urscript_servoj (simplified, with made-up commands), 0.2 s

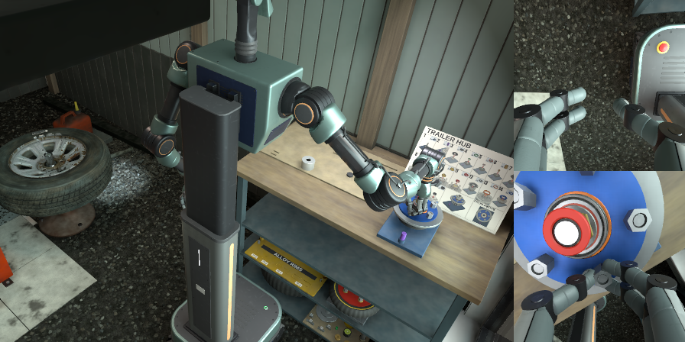R joints -1 54 87 54 -87 120, 410 -536 977, 0 0 -100, -54 -84 0, 5, tips 0 -10 144, 12 12 146, -12 12 146. L joints -32 8 72 0 -41 89, 104 330 659, -2 12 -99, -8 -99 -12, 30, tips 0 24 145, 12 -23 147, -12 -23 147. Torso joints 886. Base. Camera -889 -731 2028, 64 45 -62, 61 -79 6
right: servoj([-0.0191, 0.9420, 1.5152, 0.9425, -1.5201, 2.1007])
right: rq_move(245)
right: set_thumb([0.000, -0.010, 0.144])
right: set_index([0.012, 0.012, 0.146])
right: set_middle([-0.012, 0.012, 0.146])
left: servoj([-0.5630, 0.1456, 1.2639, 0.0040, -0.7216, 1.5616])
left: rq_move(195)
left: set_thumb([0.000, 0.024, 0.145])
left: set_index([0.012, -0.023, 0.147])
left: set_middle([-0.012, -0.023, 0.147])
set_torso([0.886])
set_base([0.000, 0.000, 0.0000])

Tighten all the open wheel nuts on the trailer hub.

right: servoj([-0.0339, 0.9776, 1.5408, 0.9826, -1.5223, 2.1215])
right: rq_move(250)
left: servoj([-0.5644, 0.1465, 1.2636, 0.0058, -0.7186, 1.5611])
left: set_thumb([0.000, 0.024, 0.146])
set_base([0.000, 0.000, 0.0002])
